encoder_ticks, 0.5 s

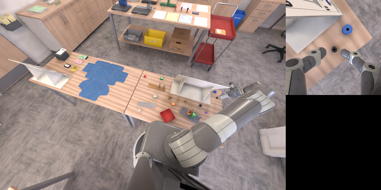R joints 43 78 5 42 -2 71 -27, 682 -429 874, 23 24 -94, 73 -69 0, 32, tips 0 -28 176, 30 122 160, 0 27 178, -30 124 157. Torso joints 872. Base. Camera 3 176 1723, 45 15 -88, 31 -95 0
2542,2937,2103,2529,2021,2856,1736,32,0,-28,176,30,122,160,0,27,178,-30,124,157,872,0,0,2048

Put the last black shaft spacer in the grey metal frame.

2541,2961,2103,2501,2020,2861,1733,32,0,-29,176,30,126,156,0,27,178,-30,124,157,872,0,0,2048
